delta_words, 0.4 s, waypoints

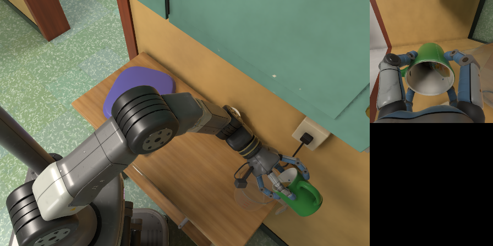R 275 686 209, 72 38 -58, 24 64 73, 70, tips 0 -41 123, 39 0 123, 0 42 123, -46 0 123. Camera 918, 2 87 49, 100 -2 0

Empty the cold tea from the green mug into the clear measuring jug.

R left 4 down 7 away 4 tipnear 7 tipright 8 close 15t500535486i452501473m501451474r551502476
